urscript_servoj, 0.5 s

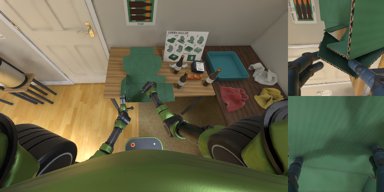R joints -21 15 66 -41 -57 -73, 626 -43 19, 36 24 -90, -50 87 4, 126, tips 0 -75 146, 12 75 147, -12 74 147. L joints -23 -20 94 -40 -42 49, 503 182 81, 99 12 -9, -10 10 -99, 48, tips 0 33 145, 12 -34 147, -12 -32 146. Torso joints 725. Base. Camera 92 27 913, 45 -3 -89, -4 -100 2
servoj([-0.3693, 0.2557, 1.1462, -0.7103, -1.0003, -1.2722]) # right
rq_move(0) # right
set_thumb([0.000, -0.075, 0.146]) # right
set_index([0.012, 0.075, 0.147]) # right
set_middle([-0.012, 0.074, 0.147]) # right
servoj([-0.4035, -0.3427, 1.6328, -0.6909, -0.7348, 0.8578]) # left
rq_move(157) # left
set_thumb([0.000, 0.033, 0.145]) # left
set_index([0.012, -0.034, 0.147]) # left
set_middle([-0.012, -0.032, 0.146]) # left
set_torso([0.725])
set_base([0.000, 0.000, 0.0000])

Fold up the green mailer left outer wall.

servoj([-0.3678, 0.2579, 1.1156, -0.7108, -0.9854, -1.2624]) # right
rq_move(18) # right
set_thumb([0.000, -0.072, 0.147]) # right
set_index([0.012, 0.072, 0.147]) # right
servoj([-0.2072, -0.4400, 1.7263, -0.0495, -0.5106, 0.4414]) # left
rq_move(172) # left
set_thumb([0.000, 0.031, 0.145]) # left
set_index([0.012, -0.030, 0.147]) # left
set_middle([-0.012, -0.030, 0.146]) # left
set_base([0.000, 0.000, 0.0003])
